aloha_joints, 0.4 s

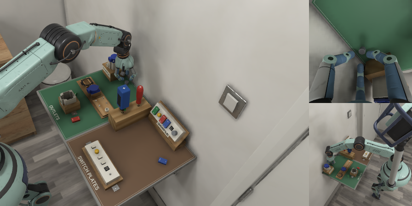R joints -26 61 52 -10 52 -89, 635 293 855, 18 0 -98, -49 86 -9, 34, tips 0 -25 147, 22 12 146, -22 12 147. Torso joints 285. Base. Camera 164 -578 1776, 42 53 -74, 86 -49 14
[-0.448, 1.063, 0.907, -0.174, 0.902, -1.558, 0.24, 0.000, -0.025, 0.147, 0.022, 0.012, 0.146, -0.022, 0.012, 0.147, 0.285, 0.000, 0.000, 0.000]

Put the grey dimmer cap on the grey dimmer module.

[-0.445, 1.085, 0.882, -0.161, 0.911, -1.577, 0.24, 0.000, -0.025, 0.147, 0.022, 0.012, 0.146, -0.022, 0.012, 0.147, 0.285, 0.000, 0.000, 0.000]
